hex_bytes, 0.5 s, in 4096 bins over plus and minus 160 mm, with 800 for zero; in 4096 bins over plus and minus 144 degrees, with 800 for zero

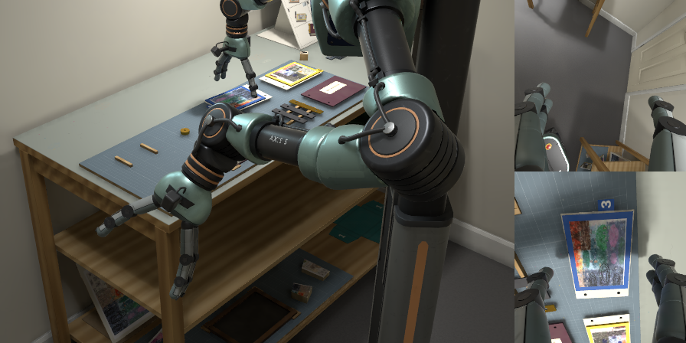R -48 939 1962, -1 100 1, -68 -1 74, 126, tips 0 -73 145, 12 72 147, -12 72 147. L -165 726 908, -56 77 -29, -79 -40 47, 126, tips 0 75 145, 12 -74 147, -12 -74 147. Base. Camera 1008, 1 53 85, 100 -1 0

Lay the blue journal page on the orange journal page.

7F67F59B1800800800000800800800800800800800800800800800800800800800000800800800800800800800800800800800800
